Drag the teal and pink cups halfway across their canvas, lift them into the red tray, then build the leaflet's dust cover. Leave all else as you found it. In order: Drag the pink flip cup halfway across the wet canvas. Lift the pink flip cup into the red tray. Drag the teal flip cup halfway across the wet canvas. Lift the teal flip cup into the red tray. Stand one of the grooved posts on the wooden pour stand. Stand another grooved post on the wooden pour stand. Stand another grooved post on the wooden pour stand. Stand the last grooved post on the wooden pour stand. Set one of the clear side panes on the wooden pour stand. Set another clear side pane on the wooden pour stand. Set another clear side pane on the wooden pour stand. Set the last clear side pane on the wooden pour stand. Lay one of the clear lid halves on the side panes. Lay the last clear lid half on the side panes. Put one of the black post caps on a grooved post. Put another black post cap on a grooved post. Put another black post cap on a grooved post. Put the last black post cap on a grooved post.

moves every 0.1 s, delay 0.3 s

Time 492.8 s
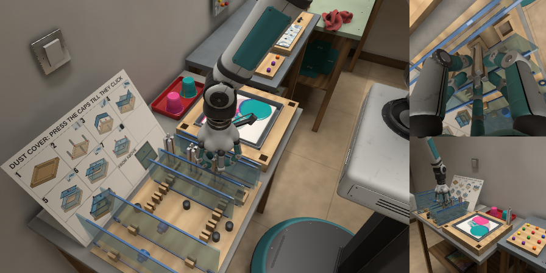C547 R509664377500600500453500412032t500475647i524492646m514519647r486519647l477493647e564515371

Rt500505500i495501500m497495500r503496500l505501500
Rt500500499i495501500m500499499r500499499l505502500
Rt500508496i491503495m493491494r506491494l509503495
Rt500522487i474509482m483476480r517476481l527509481
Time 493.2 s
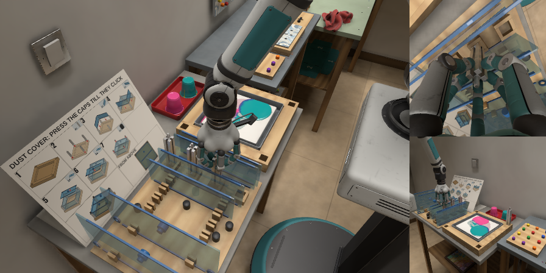C547 R509663377500600500453500412024t500479648i520494647m511516648r489516647l482494647e564515371

Rt500532477i461513465m476466464r524466465l539512463
R501495500t500535473i459512461m477465461r522465462l542512459
R501490500i460511463m479466464r520466465l541509462
R501482500t500534475r519466465
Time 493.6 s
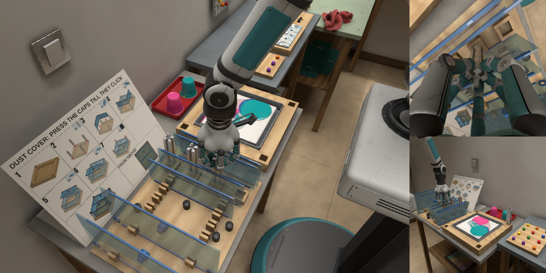C547 R509664377500600500453500412017t500480646i517496645m507513645r494513645l484497645e564515371

R501472501m480465464r519465465
R501460501
R502453501
R505452505
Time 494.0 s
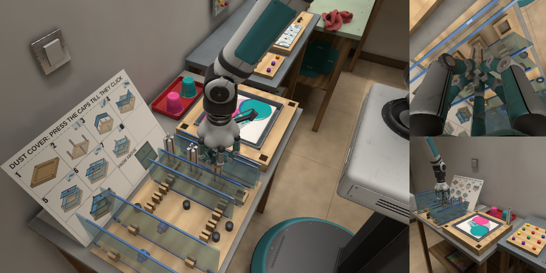C547 R509655377500600500453500412016t500481646i516496645m506513645r494513644l485497645e569511371

R510456510t500534474i461510463m481465465r518465466l541508461
R518466520
R525477529
R531487537i460510463m482465466r517465467
